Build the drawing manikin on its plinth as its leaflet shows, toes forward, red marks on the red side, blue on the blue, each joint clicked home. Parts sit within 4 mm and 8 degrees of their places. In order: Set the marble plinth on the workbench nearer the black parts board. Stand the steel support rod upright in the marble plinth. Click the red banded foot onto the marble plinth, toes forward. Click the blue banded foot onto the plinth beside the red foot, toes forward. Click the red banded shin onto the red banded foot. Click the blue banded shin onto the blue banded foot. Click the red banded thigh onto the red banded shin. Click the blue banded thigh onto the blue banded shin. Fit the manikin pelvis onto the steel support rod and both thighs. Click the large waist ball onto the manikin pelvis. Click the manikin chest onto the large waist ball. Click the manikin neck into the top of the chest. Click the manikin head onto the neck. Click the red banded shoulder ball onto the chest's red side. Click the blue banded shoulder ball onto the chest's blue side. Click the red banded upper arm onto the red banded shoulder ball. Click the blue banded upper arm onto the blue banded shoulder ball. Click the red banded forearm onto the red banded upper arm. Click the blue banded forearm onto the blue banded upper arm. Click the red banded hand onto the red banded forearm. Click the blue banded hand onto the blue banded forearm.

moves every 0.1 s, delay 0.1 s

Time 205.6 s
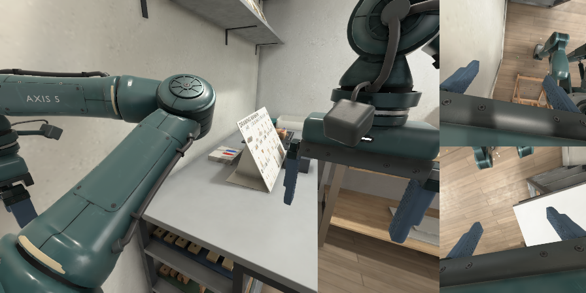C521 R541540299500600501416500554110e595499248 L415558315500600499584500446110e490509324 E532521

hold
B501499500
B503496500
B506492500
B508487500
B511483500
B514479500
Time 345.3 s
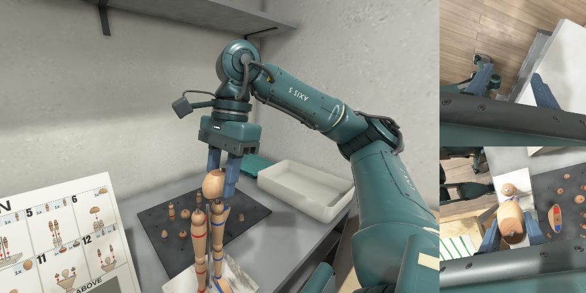C520 R505544325485598487438501578038e578526335 L380590176500600500429500570065e406501237 E460520

R507499506501500501500
R502500502
hold
R500500500
R499500499500500499500
R492502493501500497500
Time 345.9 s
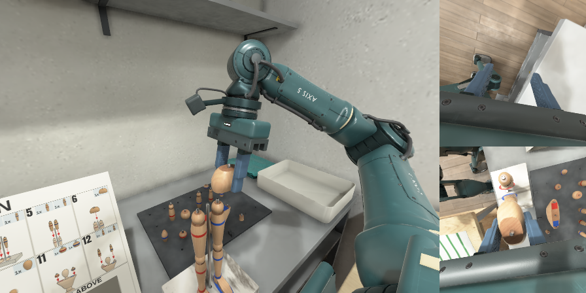C520 R507544327484598488438499578038e580527335 L380590176500600500429500570065e406501237 E460520

R484504487503501495500
R480504484504502494500
R482504484504502494500
R489505490
R495505496501500499500
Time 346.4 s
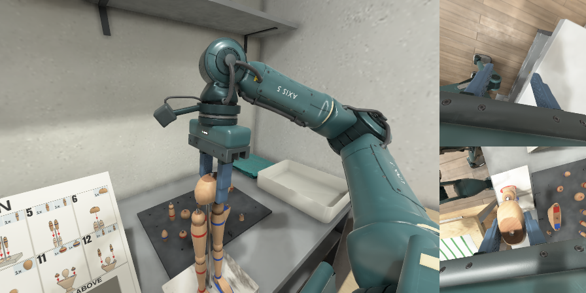C520 R498546320494600494440501580038e568521338 L380590176500600500429500570065e407501237 E460520

R499506499
R500506500
R500504500
hold
hold
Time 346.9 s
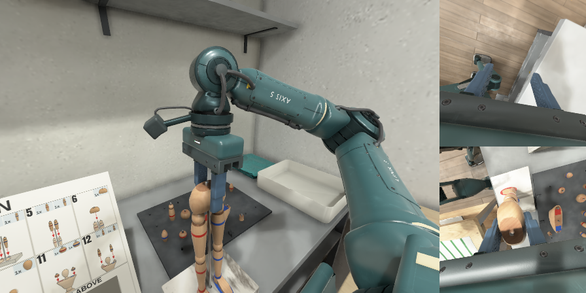C520 R497548320494600495440501580038e568522338 L380590176500600500429500570065e406501237 E460520

hold
R500504500
R500508500
R501509500
R501511500
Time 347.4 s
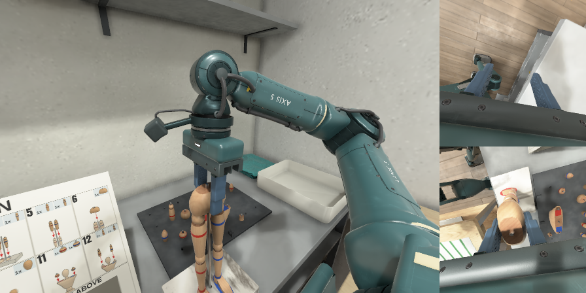C520 R497549320493600495440500580038e569522338 L380590176500600500429500570065e406501237 E460520

hold
hold
R500510500
hold
R500506500
R500502500
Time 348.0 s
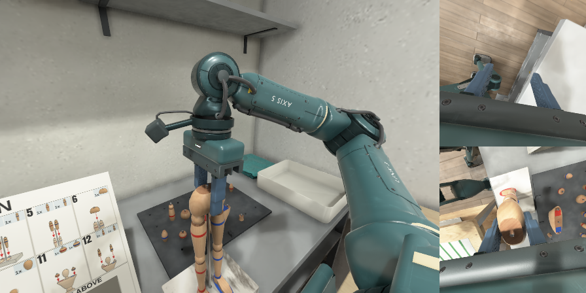C520 R497550320493600495440500580038e569523339 L380590176500600500429500570065e406501237 E460520

R500499500e500496499
R500497500
R500496500
hold
hold
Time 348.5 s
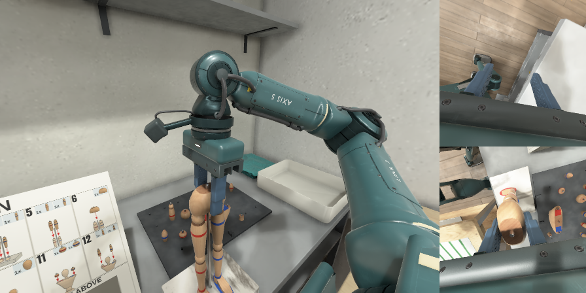C520 R497550320494600495440500580038e569522338 L380590176500600500429500570065e407501237 E460520

R500496500499500500512
hold
hold
hold
hold
hold
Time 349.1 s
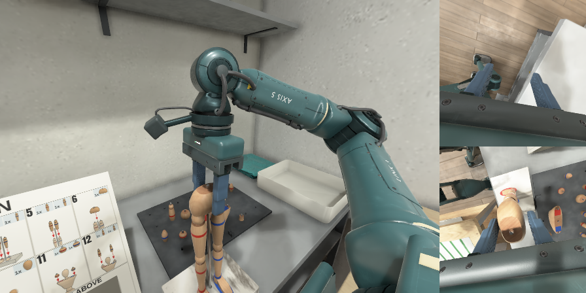C520 R497549320493600494440500580050e569521338 L380590176500600500429500570065e406501237 E460520

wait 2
R508497506
R516493513
R522492522500499500500
R523494530
R516503532499498500500
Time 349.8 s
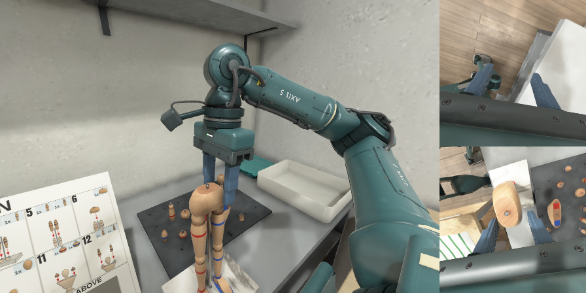C520 R503546325494600494439501579050e574524337 L380590176500600500429500570065e406501237 E460520

R505512533499497501500
R491523533499496501500
R481532532499495501500e491506506
R476537532499494502500e488506507
R474538531499494502500
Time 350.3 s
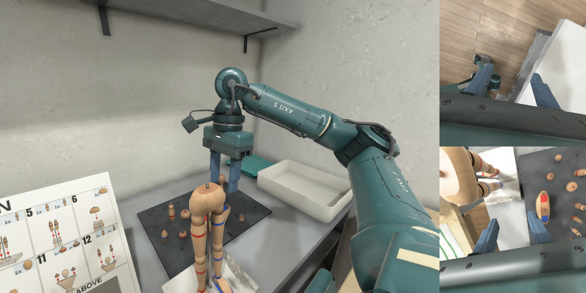C520 R504555343493599491434502575050e576530337 L380590176500600500429500570065e406501237 E460520

R473538530499495502500
R473538530499495502500
R473538530499494503500
R473538531499494503500
R473538530499495502500
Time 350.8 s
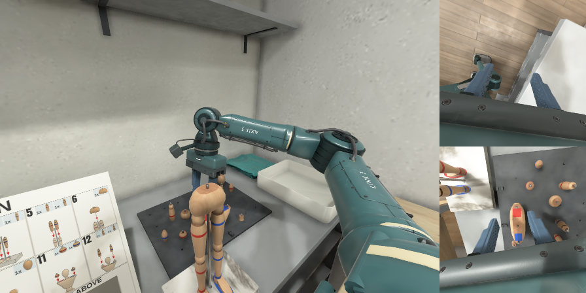C520 R490575360490599487426502568050e564535343 L380590176500600500429500570065e406501237 E460520

R472538530499495502500
R473537530500495502500e463509506
R476534527500495502500e464509504
R480526521500496502500e470511502
R486518514500497501500
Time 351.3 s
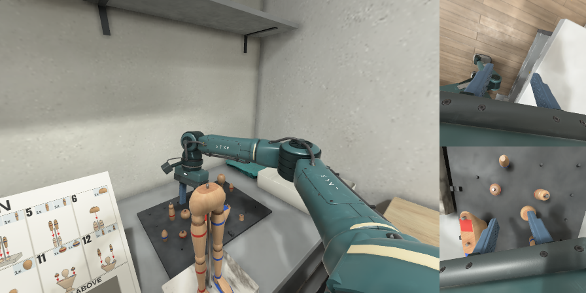C520 R476595376489598484420501560050e546541346 L380590176500600500429500570065e407501237 E460520

R493509507500499501500
R497503502
hold
R499499500
hold
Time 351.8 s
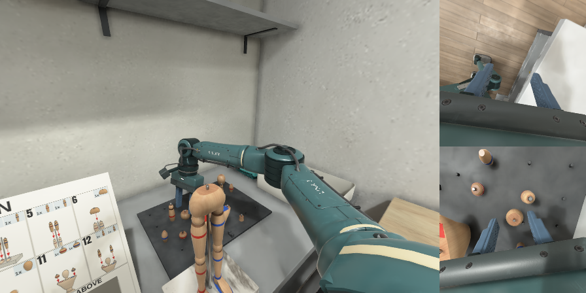C520 R473601380488598483419500558050e540544346 L380590176500600500429500570065e406501237 E460520

hold
R499507500
R499515500
R499520500
R500518500
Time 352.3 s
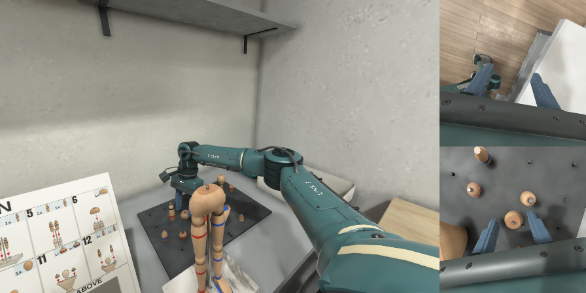C520 R472606380488598483419500558050e540547346 L380590176500600500429500570065e406501237 E460520

R500511500
R500505500
hold
hold
R500500500500500500460
R500500500500500500460
R500500500500500500460
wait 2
